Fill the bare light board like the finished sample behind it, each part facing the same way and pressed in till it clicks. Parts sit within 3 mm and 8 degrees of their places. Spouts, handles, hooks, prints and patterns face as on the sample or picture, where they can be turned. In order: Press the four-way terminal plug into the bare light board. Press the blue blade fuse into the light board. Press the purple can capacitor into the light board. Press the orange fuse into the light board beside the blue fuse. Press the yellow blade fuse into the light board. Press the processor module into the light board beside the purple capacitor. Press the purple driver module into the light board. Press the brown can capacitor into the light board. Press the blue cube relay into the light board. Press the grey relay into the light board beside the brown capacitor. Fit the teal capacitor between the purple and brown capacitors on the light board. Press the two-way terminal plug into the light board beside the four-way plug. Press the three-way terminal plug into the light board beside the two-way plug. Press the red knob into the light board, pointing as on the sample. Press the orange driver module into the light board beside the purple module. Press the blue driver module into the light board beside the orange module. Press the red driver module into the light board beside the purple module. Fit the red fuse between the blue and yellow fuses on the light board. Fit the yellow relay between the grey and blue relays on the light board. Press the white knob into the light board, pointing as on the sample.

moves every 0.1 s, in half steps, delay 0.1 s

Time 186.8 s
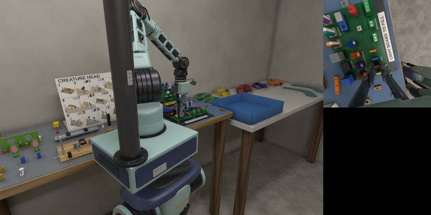C518 R522599516499600500557500418018e471474473

R500498500
R500496500502500499500
hold
hold
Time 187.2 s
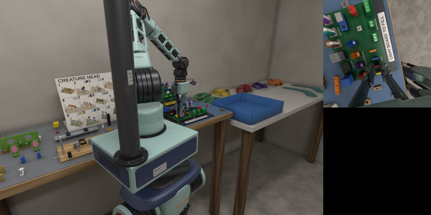C518 R522599516500600500557500418018e470474472

R500496500500500500517
hold
hold
hold
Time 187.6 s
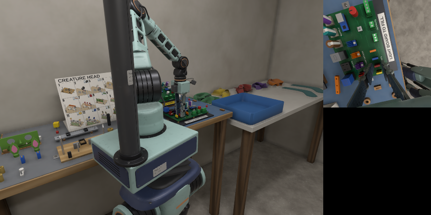C518 R522599516500600501557500418034e470473472

R500498500
R499484498
R492464496500498500500
R471436483501494502500
